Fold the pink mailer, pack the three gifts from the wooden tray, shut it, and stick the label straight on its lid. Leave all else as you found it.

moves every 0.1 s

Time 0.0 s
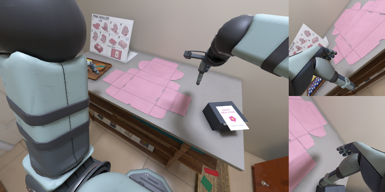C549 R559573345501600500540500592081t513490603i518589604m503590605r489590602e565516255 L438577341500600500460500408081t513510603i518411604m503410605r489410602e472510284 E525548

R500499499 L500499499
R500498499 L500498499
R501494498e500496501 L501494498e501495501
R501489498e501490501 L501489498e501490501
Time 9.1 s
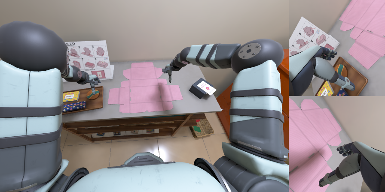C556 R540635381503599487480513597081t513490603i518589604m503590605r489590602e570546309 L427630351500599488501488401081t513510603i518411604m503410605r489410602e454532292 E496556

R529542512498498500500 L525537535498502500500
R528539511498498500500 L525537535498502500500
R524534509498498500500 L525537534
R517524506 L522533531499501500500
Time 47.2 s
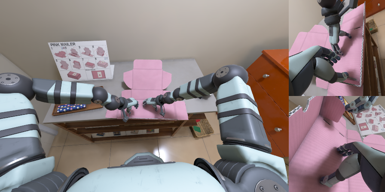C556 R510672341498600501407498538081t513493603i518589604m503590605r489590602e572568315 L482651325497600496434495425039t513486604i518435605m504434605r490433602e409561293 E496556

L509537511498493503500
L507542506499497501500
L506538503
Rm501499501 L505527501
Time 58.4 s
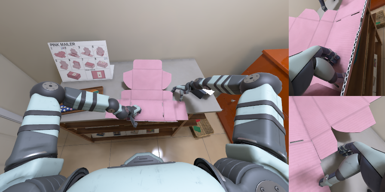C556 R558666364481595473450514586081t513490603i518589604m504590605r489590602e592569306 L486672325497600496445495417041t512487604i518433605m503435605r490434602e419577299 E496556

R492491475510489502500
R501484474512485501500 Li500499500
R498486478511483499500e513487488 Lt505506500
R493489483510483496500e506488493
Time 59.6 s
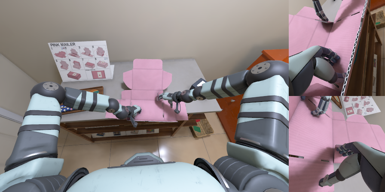C556 R535663347503600510418497557081t513490603i518587604m504589605r489590602e589557306 L486672325497600496445495417042t512488604i518433605m504433605r490434602e419577299 E496556

R485512503i500499500 Lt506505500i499501500
R494506501i499501500
Rm500501500
Ri500503500
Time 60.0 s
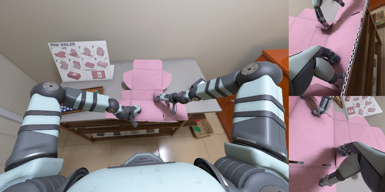C556 R532666347503599511418496557081t513490603i518588604m503589605r489590602e585560308 L486672325497600496445495417042t512488604i518434605m504434605r490434602e419577299 E496556

Ri500501500 Lt507504500m499499501
hold
hold
R499500500m500502500 Lt507503501i500501500
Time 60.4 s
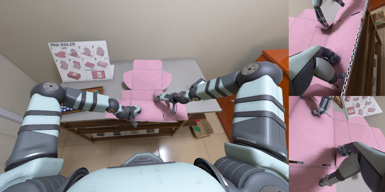C556 R532666347503599511418496557081t513490603i518589604m503589605r489590602e585560308 L486672325497600496445495417042t513488604i517434605m503434605r490434602e419577299 E496556

R499500501 Lm500499501
Li500502500
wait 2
L497506495t505504500
hold
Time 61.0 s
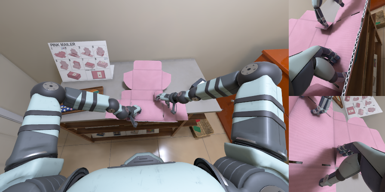C556 R532666348503599511418496557081t513490603i518589604m503590605r489590602e585560309 L486672325497600496445495417041t514487605i518434605m504434605r490434602e419577299 E496556

R500499499 L497507495
R505496499500499501500
R511492498499498502500 Li500502501
R522487497498497504500 Lt504504501
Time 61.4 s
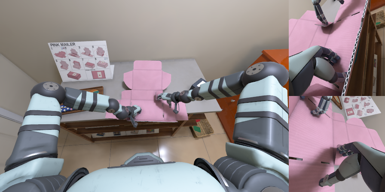C556 R535663347500600510417495555081t513490603i518589604m503590605r489590602e587559307 L486672325498600496445495417041t514487604i518434605m503434605r490434602e419577299 E496556

R531484497497495505500e529496481
R537489502498493507500m500499500e529502481
R540496505499491507500t500507502i500495501m500497500r500498500 Lt503504500
R535494497500491506500t500511502i500491501m500494500r500495500 Li499502500
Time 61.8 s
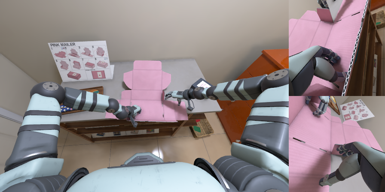C556 R550660349490599506412488547081t513492604i518586605m503589605r489589602e598559300 L486672325497600496445495417040t514487605i518435606m503434606r490434602e419577299 E496556

R524486490500492504500t500514501i500489501m500491500r500492500
R508479494498489500500t500513500i500489500m500489500r500490500 Lt502504500
R495477505496485496500t500509500i500495500m500489500r500489500 Lt502503500i500501500
R489477513495482494500t500503500i500495500m500489500r500489500 L496507496i500501499
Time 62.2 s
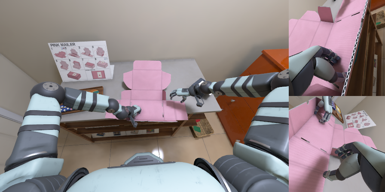C556 R553653348490599503406489534058t513506604i518575605m503578605r490579602e599555298 L485672325498600496445495417040t513487605i517435606m503434605r490434602e418577300 E496556

R487478516495482494500t500502500i500496500m500495500r500495500
R486480516495483494500i500499500m500499500r500496500
R481482515496484495500t500508500i500498500m500501500
R471491511498490496500t500501500m500498500r500499500 Lt501503500
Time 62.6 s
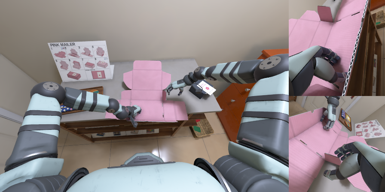C556 R547644354499600494400499508050t513510605i518572605m503573605r490572602e588551304 L486672325497600496445495417040t514487605i517435605m503435605r490434602e419577299 E496556

R463501508499496498500t500504500i500497500m500498500r500499500
R469517504t500497500i500499500m500498500
R481530501m500499500
R493535498 L497507496
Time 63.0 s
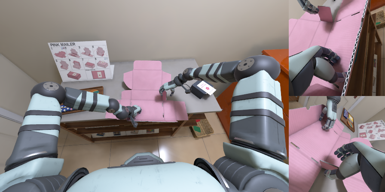C556 R536652355500600493400501507049t513509605i518570605m504571605r490571602e580556310 L486672325497600496445495417040t514487604i517435605m503434605r490434602e419577299 E496556

R498533497 Lt500503500
R499524497 Li500500501
R499515498
Lm500498502
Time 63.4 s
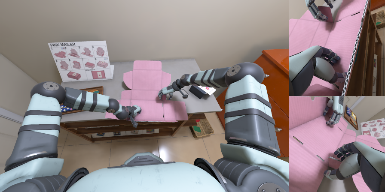C556 R536662355500600493400501507050t513508605i518571605m504571605r490571602e578564312 L486672325498600496445495417040t513488604i517435605m503434605r490434602e419577299 E496556

hold
Lt500502500i501500500
R500500499t500503500i500496500m500496500r500497500
Rt500505500i500495500m500495500r500495500 Lt499502500i501499500
Ri500495500m500495500r500495500
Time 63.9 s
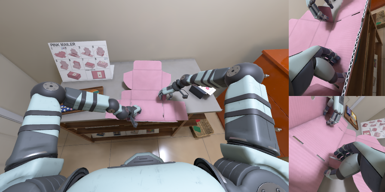C556 R536662355500600494400500507045t513510605i518568605m504568605r490569602e578564312 L486672325498600496445495417041t513488604i518435605m504434605r490434602e419577299 E496556

Rt500504500i500495500m500495500r500495500
Rt500504500i500495500m500495500r500495500 Lm499498501
Rt500504500i500495500m500495500r500495500
Rt500504500i500495500m500495500r500495500
